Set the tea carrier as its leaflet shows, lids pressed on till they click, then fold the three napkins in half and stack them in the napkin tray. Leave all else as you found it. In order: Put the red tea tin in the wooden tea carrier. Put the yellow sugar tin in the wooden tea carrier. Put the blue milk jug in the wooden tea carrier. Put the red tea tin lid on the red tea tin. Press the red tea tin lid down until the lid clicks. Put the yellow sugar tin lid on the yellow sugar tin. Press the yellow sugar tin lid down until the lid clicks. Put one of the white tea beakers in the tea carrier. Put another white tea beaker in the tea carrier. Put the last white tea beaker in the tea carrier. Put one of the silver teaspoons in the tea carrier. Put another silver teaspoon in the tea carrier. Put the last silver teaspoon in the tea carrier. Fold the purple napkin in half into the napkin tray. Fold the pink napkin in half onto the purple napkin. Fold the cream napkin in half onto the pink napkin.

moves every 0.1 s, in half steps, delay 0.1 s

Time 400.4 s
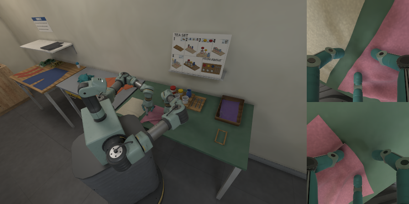C542 R504718436506598484478485404058t500463646i532518647m468518646e511640379 L454718467482598502590516541055t500535646i531482647m469482647e410651508

R491504486 L491502486
R487504484 L488502482t500501500
R484506481 L486502480
R482506480t500503500 L485502479
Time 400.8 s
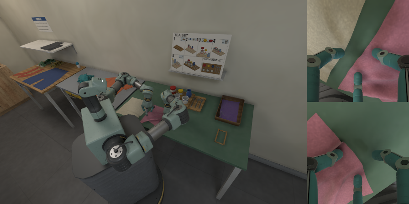C542 R503718435506599484478486404060t500461647i532518647m468518646e512640378 L453718465482598502590515541057t500537646i531482647m469482647e410651508

R482506480 L485502479
R482506480t500505499 L486502482t500497500
R482506480 L486504482
R484506481t500505499 L486504482t500496500
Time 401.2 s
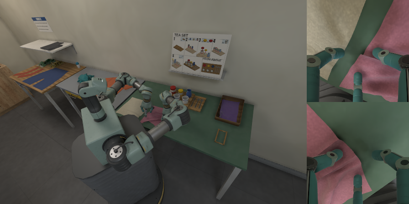C542 R501718432506599485478486403059t500461647i532518647m468518646e513640376 L451718463483598502590515541058t500539646i531482647m469482647e410651508

R486504482t500505500 L484504481t500495500
R488504482 L486504482
R489504485t500505500 Lt500494500
L491504490
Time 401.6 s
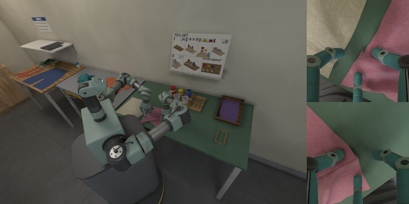C542 R499718431506599484478486403059t500462647i532518647m468518646e514640375 L450718461483599503590514541057t500538647i531482647m469482647e410652508

hold
L492504493t500495500
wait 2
Rt500504499 L490504492t500495499
L489504489
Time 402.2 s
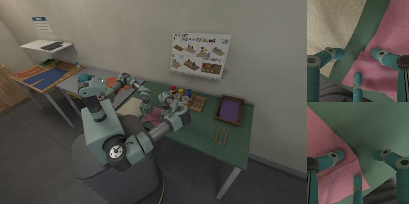C542 R499718430506599484478486404058t500463647i532518647m468518646e514640375 L450718460483599503590514541056t500536647i531482647m469482647e410652508

L486504486501500503500
L487504484
L488504482
L489504485501502503500t500497500m501500500
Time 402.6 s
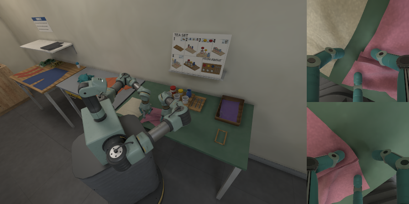C542 R499718430506599484478486404057t500464646i532518647m468518646e514640375 L448718459483599503590514541055t500535647i531482647m469482647e411653507

Rt500502500 Lt500494499i493504498m508504498
L495504491t500487496i484509494m516509494
L500504496t500477491i473515487m527516487
Rt500501500 L503502499497500503500t500476490i473516485m527516485
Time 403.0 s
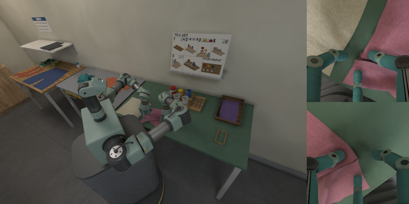C542 R498718430506599484478486404057t500464646i532518647m468518646e514640375 L448719458483598504590514541033t500526644i521488643m480488643e412653507

L504498500t500482493i480511490m519511490
L504498500t500513508i516491511m484490511
L506498500
Rt500501501 L506498500t500512506i513491508m487491508
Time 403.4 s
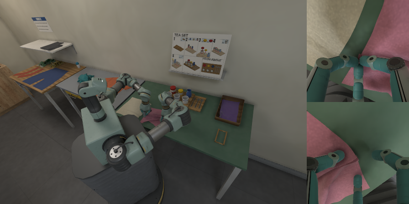C542 R498718430506599484478486404057t500464646i532518647m468518646e514640375 L448719458482598503590515541013t500517643i512494641m489494642e412653507

L506498500i505496503
L506500500t500525505i499500501m501501501
Rt500501500 L506500500499500502500t500541502
L506502500t500531502i497502500m503502500
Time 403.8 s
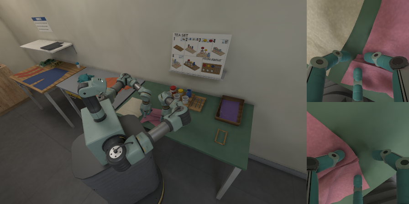C542 R498718430506599484478486404058t500464647i532518647m468518646e514640375 L449719458482598503590516541031t500524645i520488647m480489647e412653507

Rt500501500 L510504502t500515501
Rt500501500 Lt500500502
Lt500492502
Lt500492502
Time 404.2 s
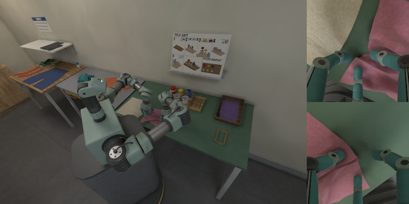C542 R498718430506599484478486404058t500464647i532518647m468518646e514640375 L450719458482598502590516541032t500531645i518490647m483490647e413653507

L499504497t500491502
Rt500499500 Lt500497499i491505496m509505496
Lt500485493i475515486m525514486
Lt500491497i489506495m511506495
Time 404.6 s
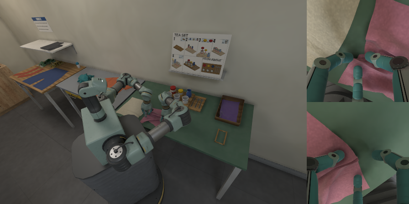C542 R498718430506599484478486404058t500464646i532518647m468518646e514640375 L451719459482598503590515541019t500523645i513493645m488493645e413653507

Lt500484494i485509490m515508490
Lt500486494i483507488m517508488
Rt500499501 Lt500493497i488504493m511505493
Lt500497500i494501498m507503498
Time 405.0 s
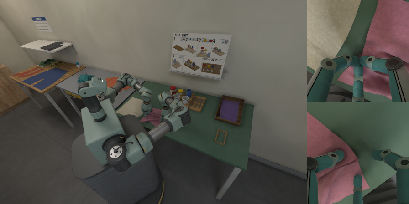C542 R498718430506599484478486404058t500464646i532518647m468518646e514640375 L450720459481598502590516541000t500510641i505500640m495499641e413653507

Lt500502502i497498500m503500500
R498502495 L499496497t500504503i500497502m500498502
R498498495 L499494497i500497502m499498502
R498494495t500499501 L499488497t500503502i501497502m499498502
R497492497 L499484497m499499501
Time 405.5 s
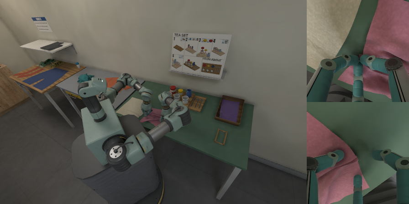C542 R498718430506598484478485404058t500463647i532518647m468518646e514639375 L450719458481598502590516541004t500513644i507497644m493497644e413653507

R499490497t500503499i496498499m503498499 L500482500t500502501i502498501m498499501
R499490502502500501500t500512496i486492496m513492496 L499482502501498498500t500504501i505496501m494496501
R502492505504500500500t500505499i496498500m504498500 L500486504503498497500t500507502i511493502m489493502
R504494506509500499500t500504499i496497499m504498499 L500490506506498496500t500509501i512493501m488493501
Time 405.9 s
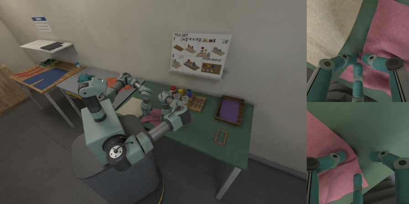C542 R498717430505598483478485404043t500469645i524514645m474514644e514639375 L451717459482598502590516541012t500517646i511494645m489494645e413652507

R506496507509500499500t500511497i487493495m513493496 L502494507506496496500i509495501
R508496507509500499500t500501500i498499500m502499500 L502496507506496496500t500506500i507496500m493496500
R507498509509500499500t500507498i490494497m510494497 L502498507506496496500
R505500509509500499500t500497503i506503504m495503504 L502498507506498496500
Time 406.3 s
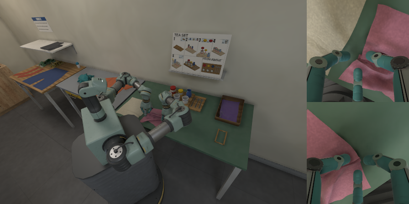C542 R500717432506599488478490403030t500475644i518511643m481511644e515639374 L451716461484599505589512543035t500526647i522487646m478488646e412651507

R504502506508500501500t500500502i503502503m498501503 L500498504506498496500
R502502505506500500500t500498502
R503504503t500506498i491495497m509495497
R499504502503500499500t500501500i501500500m500500501
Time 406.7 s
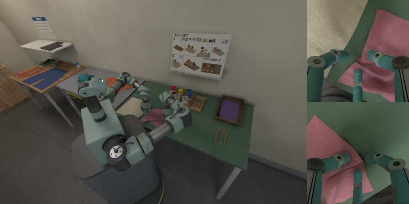C542 R500717434506600493478494403033t500475646i520512646m479512646e516640372 L451716462486599508589509545039t500527647i523486646m476487646e412650507

R498506499t500500501m498501501
R499506497
R499506497
R499506497
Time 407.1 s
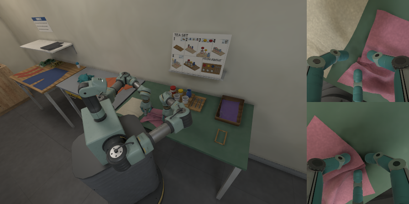C542 R500719434506600493478495403032t500476647i521512646m480512647e516641373 L451716462486599508589509545039t500527647i523486646m476486646e412650507

R499504497
R499504497
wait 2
Rt500499500m499500500
Rt500503500i497499500m503498500
Rt500504500i496498500
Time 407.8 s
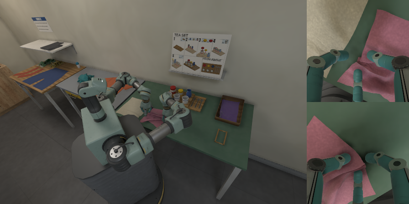C542 R501719434506600494478495403032t500476646i521512646m479512646e515642373 L451716462486599508589509545039t500527647i523486646m476486646e412650507

hold
R500504496500500500500t500505500i496498500m504497500
Rt500505500i496498500
Rt500505500m500499500
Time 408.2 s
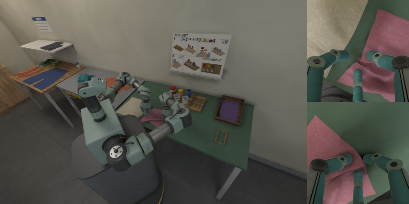C542 R500719434506600494478495403025t500480647i517510646m481512647e516642373 L451716462486599508589509545039t500527647i523486646m476486646e412650507

Rt500505500i496498500
Rt500505500i496498500
Rt500505500i496498500
Rt500506500i496498500
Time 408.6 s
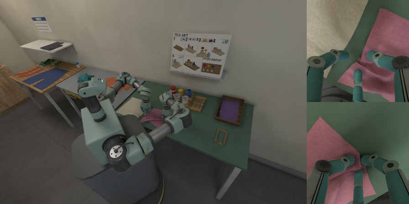C542 R500719434506600494478495403019t500485647i512508646m481513647e516642373 L451716462486599508589509545039t500527647i523486646m476486646e412650507

Rt500506499i496497500
Rt500507499i496497500
Rt500507499i496497500
Rt500506500i496497500
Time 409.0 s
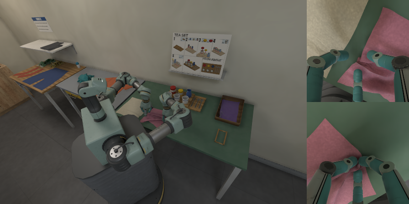C542 R500719434506600494478495403011t500491647i508505647m481511646e516642372 L451716462486599508589509545039t500527647i523486646m476486646e412650507

Rt500506499i495497499
Rt500501499i494496499
Ri495497499
Rt500506497i494495496m505497498
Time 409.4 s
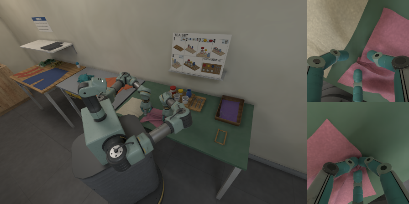C542 R500719434506600494478496403010t500492648i507505648m480511647e516642372 L451716462486599508589509545039t500527647i523486646m476486646e412650507

Rt500510496i491494494m508496497
hold
hold
hold
